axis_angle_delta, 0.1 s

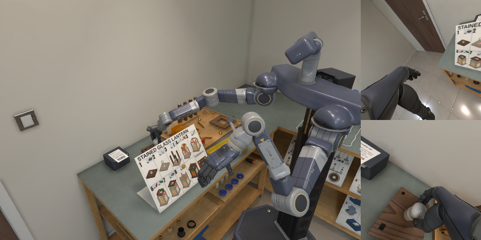R 657 -467 95, 0 0 -100, 37 -93 0, 36, tips 15 20 125, 24 72 125, 6 71 125, -10 41 57, -21 40 52. L 535 210 362, 0 0 -100, -100 0 0, 96, tips 15 12 123, 21 -106 124, 4 -106 125, -13 -107 122, -28 -104 102. Base. Camera 800 796 963, -21 -84 -49, -96 26 -4

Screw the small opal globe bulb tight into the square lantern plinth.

right position: 0.0 0.0 0.0; rotation: 0.00 0.01 -1.00 7.0; gripper: 2.2; thumb: 0.2 1.2 -0.2; index: -0.1 -0.5 -0.1; middle: 0.0 -0.5 -0.1; ring: 0.0 0.0 0.0; little: 0.0 0.1 -0.1
left position: 0.0 0.0 0.0
base: 0.0 0.0 0.0
